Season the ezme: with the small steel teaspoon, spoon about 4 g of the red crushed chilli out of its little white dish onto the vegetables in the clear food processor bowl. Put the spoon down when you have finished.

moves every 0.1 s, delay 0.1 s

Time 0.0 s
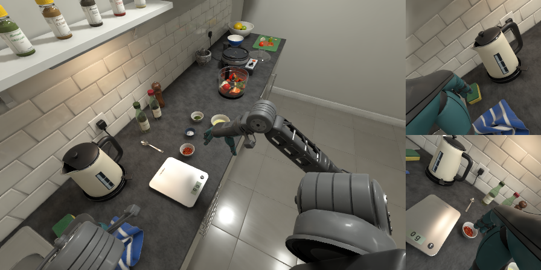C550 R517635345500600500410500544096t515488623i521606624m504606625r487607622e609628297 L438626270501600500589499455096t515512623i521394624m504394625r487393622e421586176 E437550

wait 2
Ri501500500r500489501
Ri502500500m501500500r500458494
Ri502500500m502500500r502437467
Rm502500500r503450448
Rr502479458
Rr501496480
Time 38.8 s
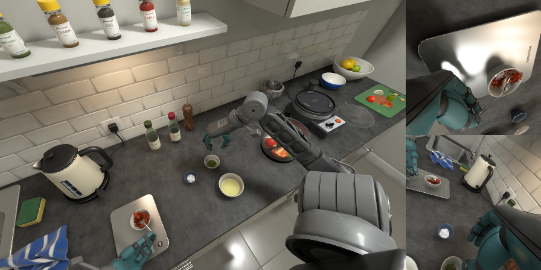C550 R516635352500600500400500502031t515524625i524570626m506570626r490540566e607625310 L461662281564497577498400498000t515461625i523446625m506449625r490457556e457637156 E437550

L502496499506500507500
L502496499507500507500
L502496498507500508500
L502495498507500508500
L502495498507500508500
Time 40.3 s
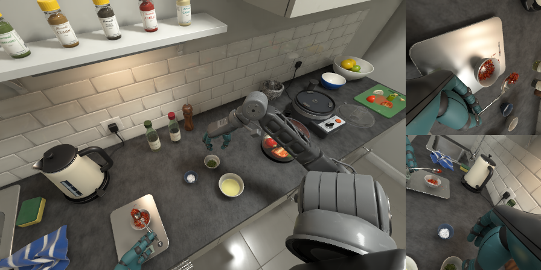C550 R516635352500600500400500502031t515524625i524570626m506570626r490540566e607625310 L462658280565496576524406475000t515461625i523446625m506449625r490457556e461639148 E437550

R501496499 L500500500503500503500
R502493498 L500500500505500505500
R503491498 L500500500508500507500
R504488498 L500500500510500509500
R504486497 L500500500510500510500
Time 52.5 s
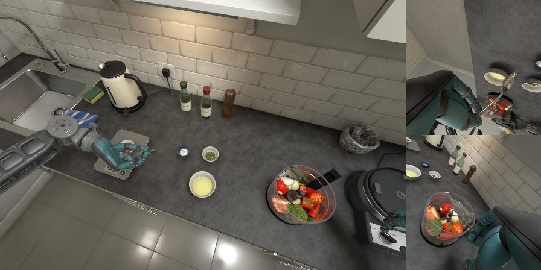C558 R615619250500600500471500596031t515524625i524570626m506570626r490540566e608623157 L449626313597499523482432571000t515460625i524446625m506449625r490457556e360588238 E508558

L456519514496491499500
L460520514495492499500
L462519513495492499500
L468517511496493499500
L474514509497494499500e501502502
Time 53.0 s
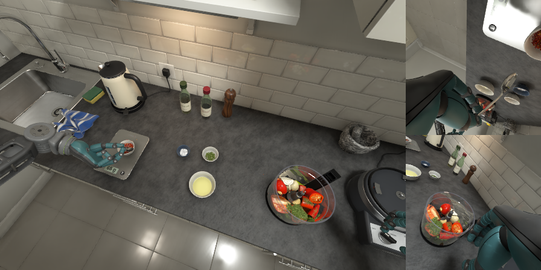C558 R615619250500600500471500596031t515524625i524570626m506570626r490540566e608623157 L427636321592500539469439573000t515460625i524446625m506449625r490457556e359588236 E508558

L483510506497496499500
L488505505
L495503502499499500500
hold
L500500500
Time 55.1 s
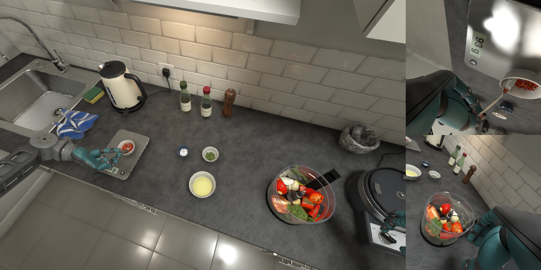C558 R615619250500600500471500596031t515524625i524570626m506570626r490540566e608622157 L420652322592501539474427563000t515461625i524446625m506449625r490457556e361593237 E508558

L502510491517500507500
L502511492517500507500
L502512493517500507500
L502512494516500507500
L501512496515500507500
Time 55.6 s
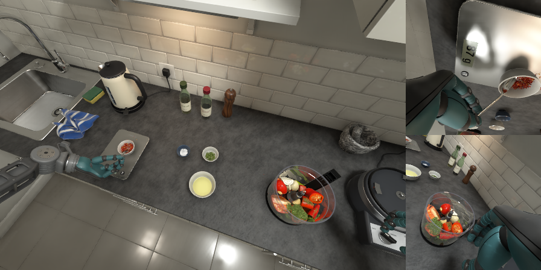C558 R615619250500600500471500596031t515524625i524570626m506570626r490540566e608623157 L421658318592500540484408537000t515461625i524446625m506449625r490457556e358587232 E508558

L501511498513500506500
L500510500512500505500
L499507501509500504500
L499504502506500503500
L499501503505500502500
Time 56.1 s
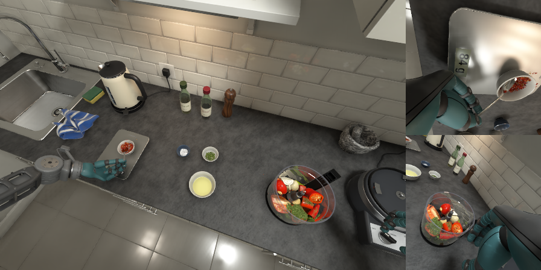C558 R615619250500600500471500596031t515524625i524570626m506570626r490540566e608622157 L421663318592500540492402518000t515461625i524446625m506449625r490457556e357586230 E508558

L499500503505500502500
L499501502505500502500
L499502501506500503500
L500501501506500503500
L500499501505500502500
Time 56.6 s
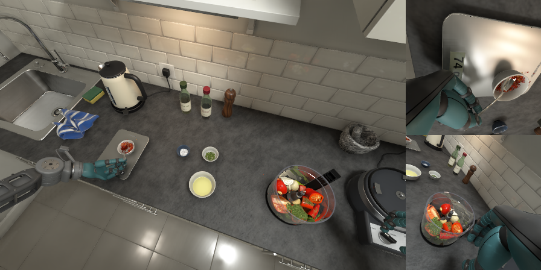C558 R615619250500600500471500596031t515524625i524570626m506570626r490540566e608622157 L421663319592500539496400508000t515461625i524446625m506449625r490457556e357585230 E508558

L500497500505500502500t498489496m500505497
L501497498505500502500
L502497497506500503500
L502497496508501503500
L500496495511504504500
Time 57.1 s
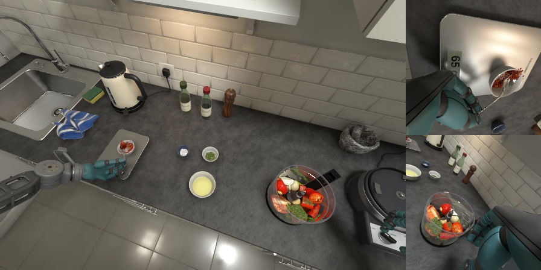C558 R615619250500600500471500596031t515524625i524570626m506570626r490540566e608622157 L422662318592500539501400497000t515460625i524446625m507449625r490457556e356582229 E508558

L499496494513506504500
L498496495514507505500
L497496496514507505500
L497496498513507504500
L497496499511506502500
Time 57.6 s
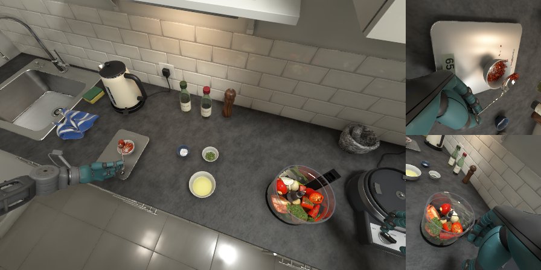C558 R615619250500600500471500596031t515524625i524570626m506570626r490540566e608622157 L420660316596499528507404473000t515460625i524446625m507449625r490457556e355578228 E508558

L498497500509505502500
L497498499509505502500
L496495501513507502500e500514490
L494496501515508502500e501521486
L494495503516509502500e503527485
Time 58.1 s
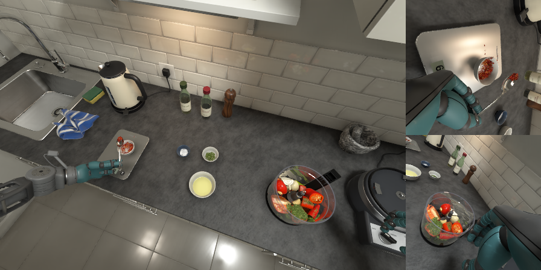C558 R615619250500600500471500596031t515524625i524570626m506570626r490540566e608623157 L418658315599498516506412453000t515460625i524446625m507449625r490457556e355583224 E508558

L495493504516509502500e504528486
L495491504513509501500e505525489
L495489503508508500500e504517494
L495484502502507500500e502507499
L495482500497507500500e499497502
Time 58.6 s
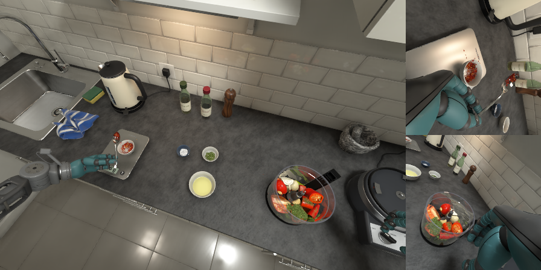C558 R615619250500600500471500596031t515524625i524570626m506570626r490540566e608623158 L416652316600498501499422437000t515460625i524446625m507449625r490457556e357593220 E508558

L494479499492507500500e498490506
L495480499490505500500t500490496i499505498e497487506
L498487499493503501500e498491504
hold
hold
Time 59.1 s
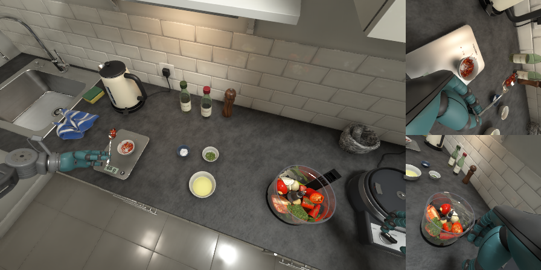C558 R615619250500600500471500596031t515524625i524570626m506570626r490540566e608622157 L414645315600499493495416446000t515461625i524446625m507449625r490457556e356589222 E508558

L500500500
hold
hold
hold
L500501499497500500500
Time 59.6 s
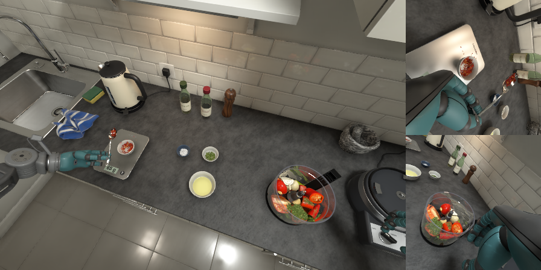C558 R615619250500600500471500596031t515524625i524570626m506570626r490540566e608622158 L414645315600499493495416446000t515461625i524446625m507449625r490457556e356589222 E508558

L499503498494500500500e501502501
L500507498492499501500e502506501
L501511497490498501500
L502514497487497501500
L502515497486497501500
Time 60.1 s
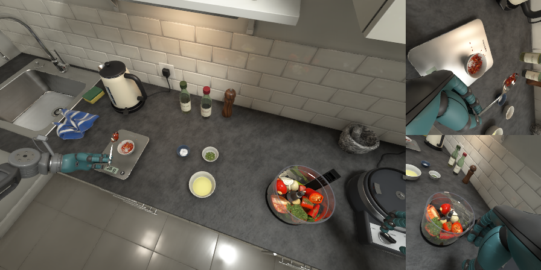C558 R615619250500600500471500596031t515524625i524570626m506570626r490540566e608623157 L414649314600499496497408461000t515461625i524446625m507449625r490457556e357590223 E508558

L503514497485497501500
L503512498484497501500
L503509499482497501500
L503507500481497500500
L502506500481498500500
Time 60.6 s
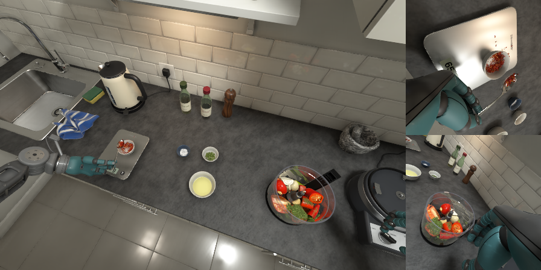C558 R615619250500600500471500596031t515524625i524570626m506570626r490540566e608623157 L416655313600499501499400491000t515461625i524446625m507449625r490457556e358593227 E508558

L502505502480499500500
L501503504480500500500
L501502505480500500500
L500501506481500500500
L500502507482500500500
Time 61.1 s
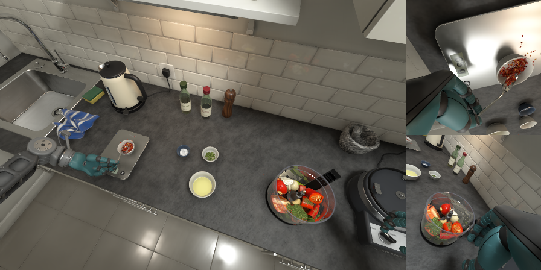C558 R615619250500600500471500596031t515524625i524570626m506570626r490540566e608623157 L417657315600500502499404526000t515461625i524446625m507449625r490457556e363601235 E508558

L500503507485500500500
L501504506488500500500
L500505503495500500500
L500506501503500500500
L500509499510500500500
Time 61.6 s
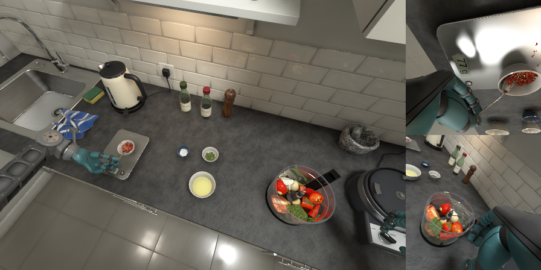C558 R615619250500600500471500596031t515524625i524570626m506570626r490540566e608623157 L417659318600500502499408540000t515461625i524446625m507449625r490457556e367606240 E508558

L500511499514500500500
L500510501513500500500
L499507503509500500500
L500503505505500500500
L500501505503500500500
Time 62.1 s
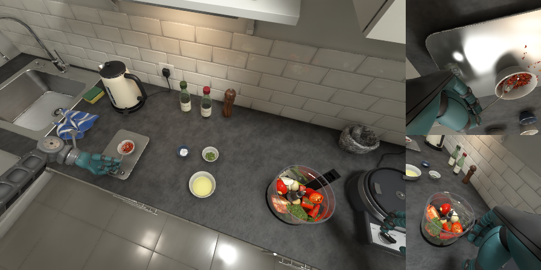C558 R615619250500600500471500596031t515524625i524570626m506570626r490540566e608623157 L417663319600500502499403523000t515461625i524446625m507449625r490457556e367606237 E508558

L500500505503500500500
L499500504504500500500
L499500503505500500500
L499500502506500500500
L499500502507500500500
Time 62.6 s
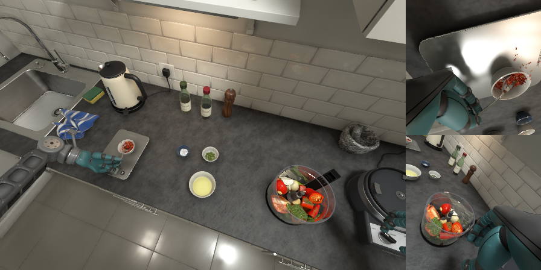C558 R615619250500600500471500596031t515524625i524570626m506570626r490540566e608623157 L417663320600499502499401516000t515461625i524446625m507449625r490457556e367607237 E508558

L499501501507500501500
L500501500508500501500
L500500500508500500500
L500499499507499500500
L500498498506500500500
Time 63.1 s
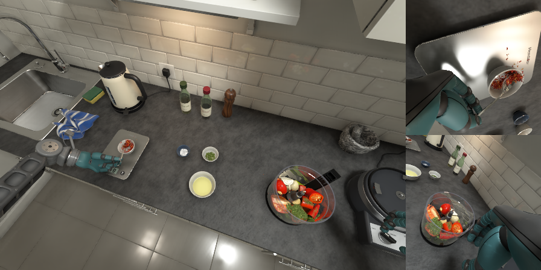C558 R615619250500600500471500596031t515524625i524570626m506570626r490540566e608623157 L416663321600500502500400503000t515461625i524446625m507449625r490457556e366607234 E508558

L499497496507500500500
L499496496508500500500
L499495494509501500500
L499494494511501500500e492489490
L498494494513501500500
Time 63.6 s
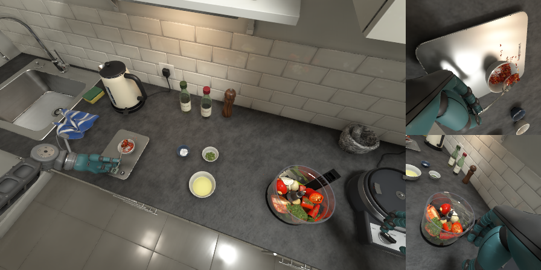C558 R615619250500600500471500596031t515524625i524570626m506570626r490540566e608623157 L416661318600500501500401486000t515461625i524446625m507449625r490457556e362602229 E508558

L498495495514501500500
L498495496515502499500
L498496498516502499500
L498496499516502499500
L499495500516501500500
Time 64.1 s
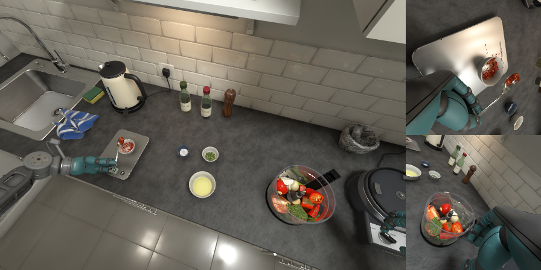C558 R615619250500600500471500596031t515524625i524570626m506570626r490540566e608623157 L414659316600499498498409460000t515461625i524446625m507449625r490457556e360601223 E508558

L499495502517501499500
L498496503517502499500
L498494503513502499500
L499490502509501500500
L500486501504501500500
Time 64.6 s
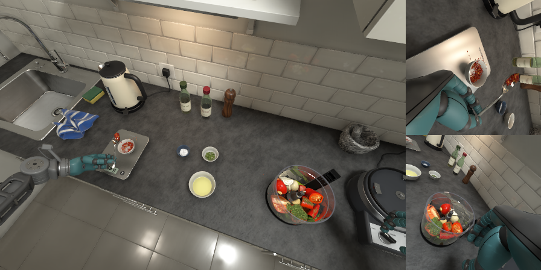C558 R615619250500600500471500596031t515524625i524570626m506570626r490540566e608623157 L414656317600498495496421439000t515461625i524446625m507449625r490457556e362606219 E508558

L499483499499502500500e493485502
L499478498493502500500
L499478497490501500500
L499486498492501500500
L500495499
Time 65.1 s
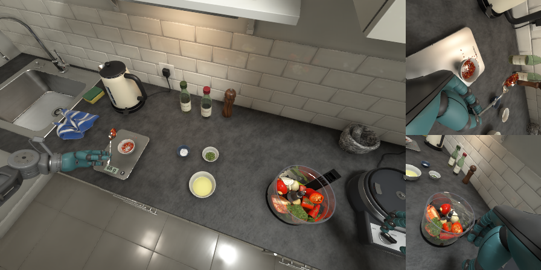C558 R615619250500600500471500596031t515524625i524570626m506570626r490540566e608623157 L413646316600498493495416446000t515461625i524446625m507449625r490457556e358596220 E508558

L500499500
hold
hold
hold
hold
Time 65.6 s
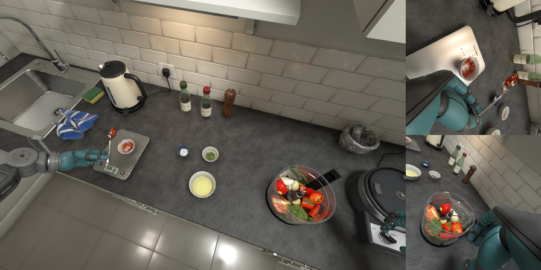C558 R615619250500600500471500596031t515524625i524570626m506570626r490540566e608622157 L413645316600498493495416446000t515461625i524446625m507449625r490457556e358596220 E508558

hold
L499500500
hold
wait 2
L505499498
L512498496499502501500t501489497m499506496
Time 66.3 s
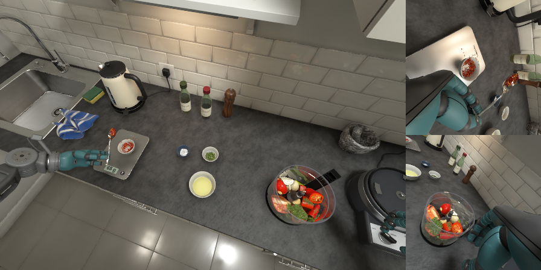C558 R615619250500600500471500596031t515524625i524570626m506570626r490540566e608622157 L413645316600498493495416446000t515461625i524446625m507449625r490457556e358596220 E508558

L521496492499504501500
L530494489498506500500
L540494484497508500500
L548492481497509501500e498491508
L553490480497510501500e499492511
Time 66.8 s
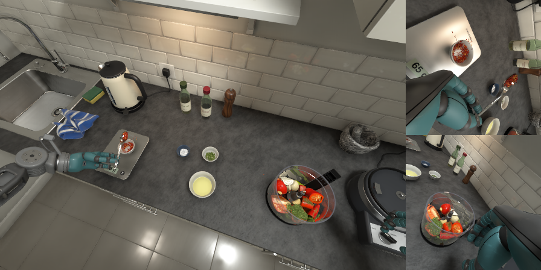C558 R615619250500600500471500596031t515524625i524570626m506570626r490540566e608623158 L428643310599499483490414450000t515461625i524446625m506449624r490457556e357593222 E508558

L554490479497510501500
L555491479497510501500
L556493479497510501500
L557495481497511501500
L557497482498511501500
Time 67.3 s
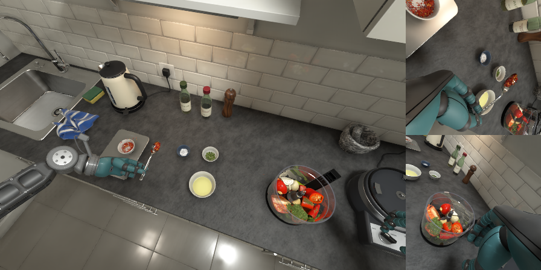C558 R615619250500600500471500596031t515524625i524570626m506570626r490540566e608622157 L457638298594499465483411458000t516461625i524446625m506449624r490457556e361600229 E508558

L558498483498510501500
L558500483498510501500t499489496m500505498
L559501484499510501500
L559501484499510501500
L559501484499510501500
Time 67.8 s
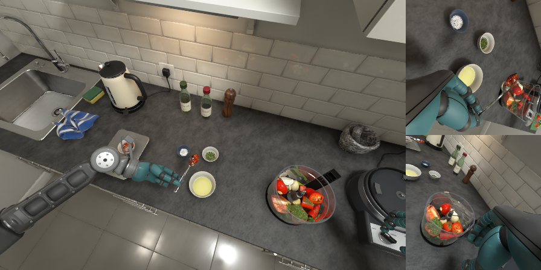C558 R615619250500600500471500596031t515524625i524570626m506570626r490540566e608622157 L488638288585499448477409464000t515460625i524446625m507449625r490457556e376618242 E508558

L559502484498510501500
L559502483498510501500
L559501483499510501500
L559501483499510501500
L559501484499510501500
